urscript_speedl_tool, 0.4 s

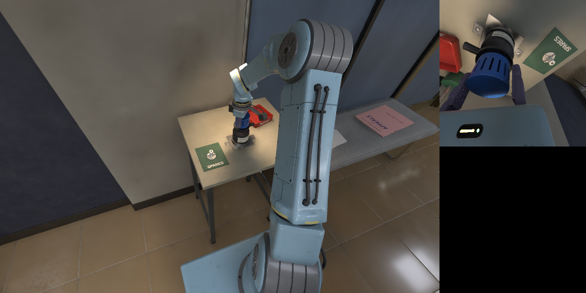R 77 551 611, -1 100 0, -41 0 -91, 72. Base. Camera 680, 0 75 67, 100 0 0

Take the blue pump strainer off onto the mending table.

speedl(in_tool([-0.064, -0.028, 0.000, 0.01, 0.00, 2.03]), a=5)
rq_move(1)
set_base([0.000, 0.000, 0.000])
